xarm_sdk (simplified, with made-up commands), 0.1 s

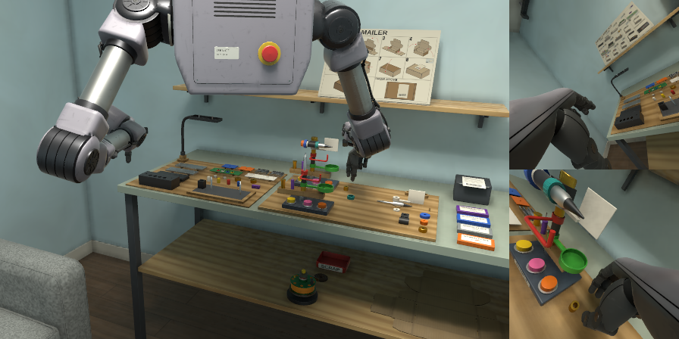R 533 -481 852, 0 8 -100, 99 -15 -1, 31, tips 15 24 124, 22 69 125, 5 70 125, -11 40 66, -27 37 60. L 339 310 1030, 50 0 -86, -86 0 -50, 96, tips 15 12 123, 26 -105 124, 5 -106 125, -16 -106 122, -40 -102 103. Base. Camera -1011 89 1377, 95 -12 -30, -12 -99 2
right.set_servo_cartesian([532.9, -481.0, 851.7, -179.6, -4.3, 81.5])
right.set_gripper_position(275)
right.move_thumb(15.0, 23.7, 124.1)
right.move_index(22.5, 69.5, 124.9)
right.move_middle(5.0, 70.2, 125.5)
right.move_ring(-11.3, 39.9, 65.9)
right.move_little(-27.0, 37.2, 59.6)
left.set_servo_cartesian([339.1, 309.9, 1030.1, -149.8, 0.3, -89.9])
left.set_gripper_position(850)
left.move_thumb(15.1, 12.0, 123.1)
left.move_index(25.9, -105.5, 124.4)
left.move_middle(5.0, -106.2, 125.3)
left.move_ring(-16.1, -106.3, 121.7)
left.move_little(-39.7, -102.1, 103.2)
base.move(0.0, 0.0, 0.0)

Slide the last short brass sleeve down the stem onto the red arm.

right.set_servo_cartesian([534.5, -464.1, 838.9, -180.2, -4.1, 80.3])
right.set_gripper_position(273)
right.move_thumb(15.1, 23.6, 124.1)
right.move_index(22.6, 69.5, 124.9)
right.move_middle(5.0, 69.7, 125.2)
right.move_ring(-11.4, 39.8, 65.9)
right.move_little(-27.4, 37.7, 59.5)
left.set_servo_cartesian([339.1, 309.9, 1030.1, -149.8, 0.2, -90.0])
left.move_thumb(15.0, 12.0, 123.1)
left.move_little(-39.7, -102.0, 103.2)
base.move(0.2, 0.1, 0.0)
